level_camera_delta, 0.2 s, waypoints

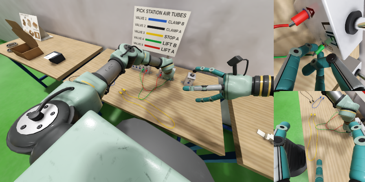R 246 291 254, -63 58 51, 77 40 50, 142, tips 0 -82 147, 71 41 147, -71 41 147. L 278 555 575, 38 84 38, 33 -51 80, 19, tips 0 -28 100, 13 -5 146, -10 -2 145. Base. Head 33 52. Camera 609, 0 79 62, 100 0 0

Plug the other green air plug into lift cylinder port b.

R502500500500500500500 L501500502500500500485t500500500i483505491m517504491 B500500500
